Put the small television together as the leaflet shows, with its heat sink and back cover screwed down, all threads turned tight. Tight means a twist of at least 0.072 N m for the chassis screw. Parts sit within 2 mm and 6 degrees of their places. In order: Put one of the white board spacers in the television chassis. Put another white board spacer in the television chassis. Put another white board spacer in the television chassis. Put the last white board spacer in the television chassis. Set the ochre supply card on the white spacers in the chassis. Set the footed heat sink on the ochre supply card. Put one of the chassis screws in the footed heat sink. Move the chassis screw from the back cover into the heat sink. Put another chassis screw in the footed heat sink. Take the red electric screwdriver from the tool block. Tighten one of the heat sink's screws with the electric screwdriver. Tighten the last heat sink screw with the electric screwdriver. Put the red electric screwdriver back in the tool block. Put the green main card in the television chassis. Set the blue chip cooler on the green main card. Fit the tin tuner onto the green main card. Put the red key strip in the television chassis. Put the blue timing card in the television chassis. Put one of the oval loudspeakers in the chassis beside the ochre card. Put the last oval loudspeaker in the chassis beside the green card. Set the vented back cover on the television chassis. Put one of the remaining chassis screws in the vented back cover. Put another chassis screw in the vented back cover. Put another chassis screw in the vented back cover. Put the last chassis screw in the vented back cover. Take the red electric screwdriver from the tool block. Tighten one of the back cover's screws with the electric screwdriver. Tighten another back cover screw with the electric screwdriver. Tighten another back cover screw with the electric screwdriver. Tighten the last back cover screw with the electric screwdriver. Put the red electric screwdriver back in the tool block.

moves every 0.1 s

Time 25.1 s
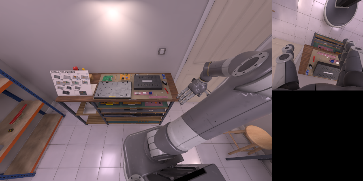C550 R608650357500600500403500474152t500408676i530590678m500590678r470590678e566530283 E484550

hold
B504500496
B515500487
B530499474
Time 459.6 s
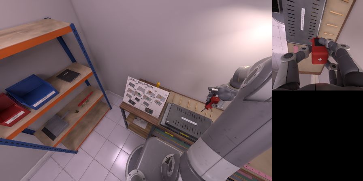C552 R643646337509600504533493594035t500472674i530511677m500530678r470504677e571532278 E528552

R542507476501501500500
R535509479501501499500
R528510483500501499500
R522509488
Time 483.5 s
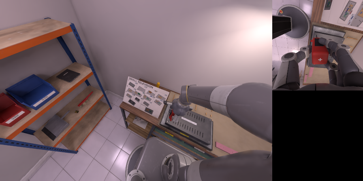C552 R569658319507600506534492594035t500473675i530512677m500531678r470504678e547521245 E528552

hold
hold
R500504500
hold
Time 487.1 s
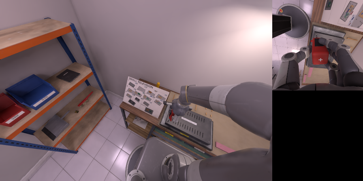C552 R569658320507600506532492594035t500473675i530512677m500532678r470505678e547521246 E528552

hold
hold
hold
hold
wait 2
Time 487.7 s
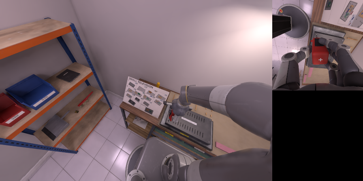C552 R569658320507600506533492594035t500473675i530512677m500532678r470504677e547521246 E528552

hold
hold
R501502499500498500500
R501499499500495500500
R500491500
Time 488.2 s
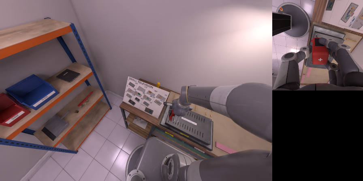C552 R569658319507600506528493596035t500473675i530512677m500532678r470504677e547521245 E528552

R499482502500499500500
R498470506
R496462511
R495454516500501501500
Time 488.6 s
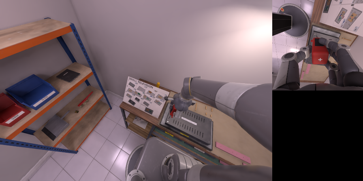C552 R567644323506600506528492596035t500473675i530512677m500532678r470504677e545521239 E528552

R494447520
R494444522500501500500
R494444523
R492447529500501500500
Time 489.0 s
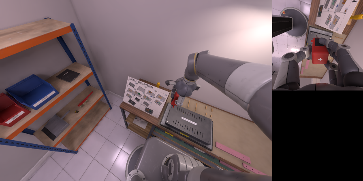C552 R565623331506600506529492595035t500473675i530512677m500532678r470504677e543521235 E528552

R491451535
R491460543499501500500
R491468550
R490480556500501500500
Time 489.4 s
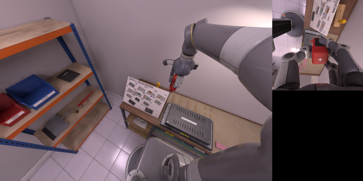C552 R561603353507600505530493595035t500473675i530512677m500532678r470504677e547521249 E528552

R490489558
R489495559501501500500
R488499559
R483500558501501500500
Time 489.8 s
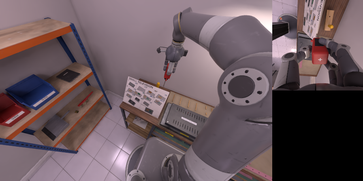C552 R556601379507600504532494595035t500473675i530512677m500532678r470504677e552527274 E528552

R479502556501501500500
R475513549
R474526541502501500500
R479539534t500523491i500496499r500500501
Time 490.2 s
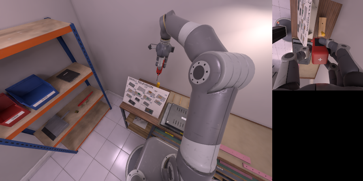C552 R545610399507600504534494594035t500473675i530512677m500532678r470504677e550539296 E528552

R485549528501501500500
R491554524
R493554522
R495550518
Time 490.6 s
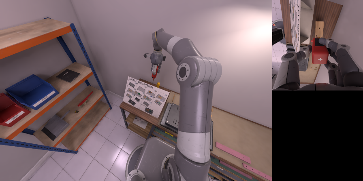C552 R541634410507600504534494594035t500473675i530512677m500532678r470504678e549550309 E528552

R495545516
R496538514501501501500
R496532512r500499499
R498525509
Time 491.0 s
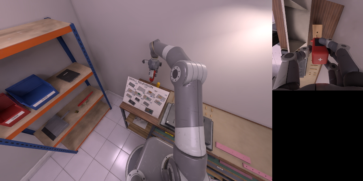C552 R539650416506600504535494593035t500473675i530512677m500532678r470504678e548559317 E528552

R498518506
R499509504
hold
R501498499501500500500
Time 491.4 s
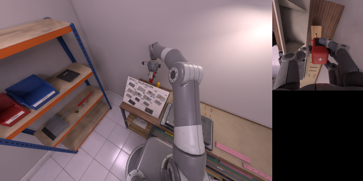C552 R538654418506600504535494593035t500473675i530512677m500532678r470504678e548563319 E528552

hold
hold
R500499500
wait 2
R499503499
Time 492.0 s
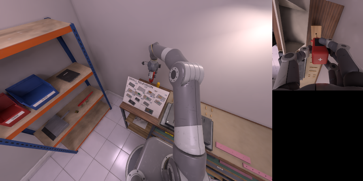C552 R538654418506600505535493593035t500473675i530512677m500532678r470504678e548562319 E528552

R497508500
R497513500
R499515500
R501516499
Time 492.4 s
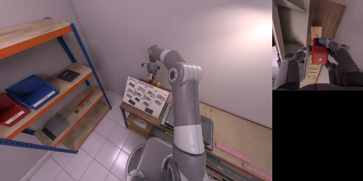C552 R538660418506600505535493593035t500473675i530512677m500532678r470504678e547564320 E528552

R501515499
R500515500
R500516500
R500516499
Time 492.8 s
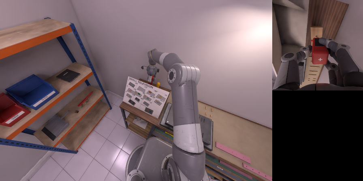C552 R538667418506600505535493593035t500473675i530512677m500532678r470504678e548566322 E528552

R500514499
R500511500
R500508500
R500504500
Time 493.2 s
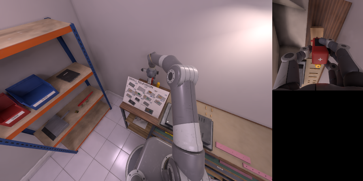C552 R538673418506600505536494593035t500473675i530512677m500532678r470504678e548569323 E528552

hold
hold
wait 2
R500500499
R500502499
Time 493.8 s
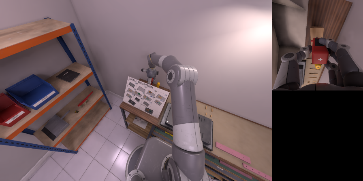C552 R538674418506600505535493593035t500473675i530512677m500532678r470504678e548569323 E528552

R500504500
R500505500
R500504500
hold
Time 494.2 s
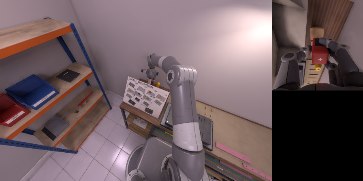C552 R538676418506600505535493593035t500473675i530512677m500532678r470504677e548570324 E528552

R500499499
hold
hold
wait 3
Ri500508499r500511502
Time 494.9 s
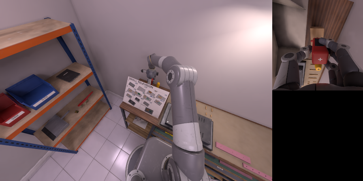C552 R538676418506600505535493593035t500473675i530512677m500532678r470504677e548569324 E528552

Rr500510502
Rr500509500
Rt500520492i500507498m500467488r500509500
Ri500508499m500465488r500510501
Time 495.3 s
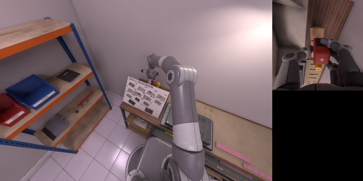C552 R538676418506600505535493593035t500476674i530517675m500535678r470510677e548570324 E528552

R500498500i500509499r500513503
Ri500513502r500517505
hold
hold
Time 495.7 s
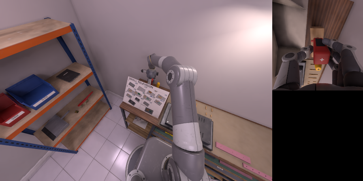C552 R538676418506600505535493593035t500476674i530524675m500535678r470526682e548570324 E528552

Ri500517503r500511500
Ri500517503r500510499
Ri500517503r500510499
R500499500t500515495i500509501m500478494
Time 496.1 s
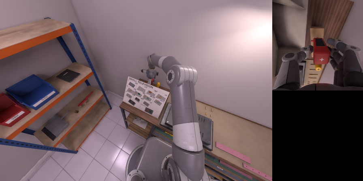C552 R538676418506600505535493593035t500476674i530540678m500534678r470537681e548569324 E528552

Rt500505498i500497499m500491498r500498500
Rt500499500i500491498m500501500r500495500
Rt500498500i500493499m500502500r500496501
Rt500497500i500498500m500503500r500500501
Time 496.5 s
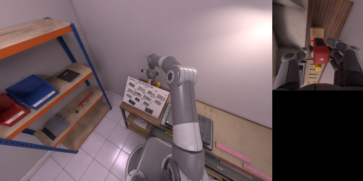C552 R538676418506600505535493593039t500474675i530537677m500537678r470536681e548570324 E528552

Rt500496500i500503500m500503500r500503500
Rt500483501i500511501m500512500r500512498
Ri500509501m500509500r500508497
Rt500487501i500505501m500505500r500504497
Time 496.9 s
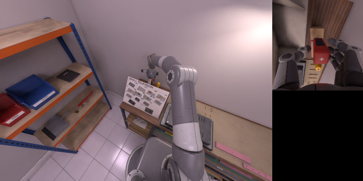C552 R538676418506600505535493593059t500463676i530544678m500545678r470543681e548569324 E528552

Ri500499500m500498500r500499498
Ri500496500m500495500
Rm500496500r500499499
Ri500498500
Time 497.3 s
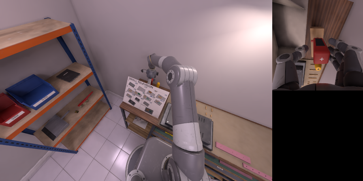C552 R538676418506600505535493593062t500457676i530542678m500542678r470542678e548569324 E528552

hold
hold
R500489500
R500476500
R500464499
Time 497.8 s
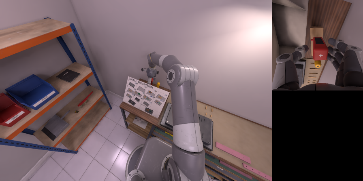C552 R538671418506600505536493593062t500457676i530542678m500542678r470542678e548567323 E528552

R500458498
R500451496
R500448491
R500449485
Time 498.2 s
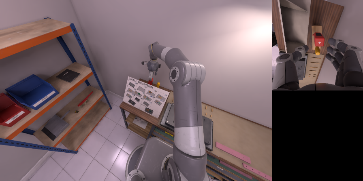C552 R538650416506600505535493593062t500457676i530542678m500542678r470542678e547559317 E528552

R500455478
R501471470
R501487465
R501498467
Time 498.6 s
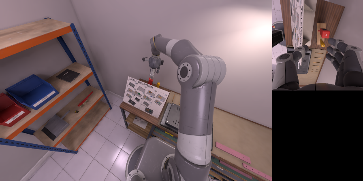C552 R538636406506600506535493593062t500457676i530542678m500542678r470542678e548546304 E528552

R501503471
R500505478
R500505484
R500504491
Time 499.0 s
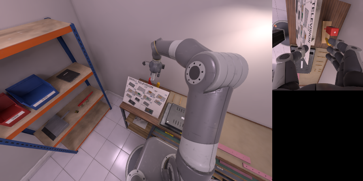C552 R538638394506600505535493593062t500457676i530542678m500542678r470542678e548539297 E528552

hold
hold
hold
hold
